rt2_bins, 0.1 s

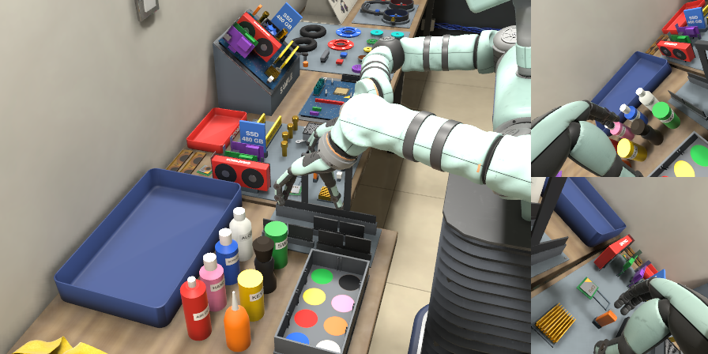R 487 48 79, 0 -1 -100, 100 0 0, 47, tips 13 9 105, 18 69 105, 3 69 105. L 425 408 233, -6 0 -100, -100 -1 6, 81, tips 13 10 103, 18 -89 104, 3 -90 105. Base. Camera 216 1151 841, 30 -76 -58, -94 -34 -4

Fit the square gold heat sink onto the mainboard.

0 124 139 122 128 128 128 107 128 128 128 128 128 128 128 128 128 128 128 128 128 128 128 0 128 128 128 128 128 128 128 128 128 128 128 128
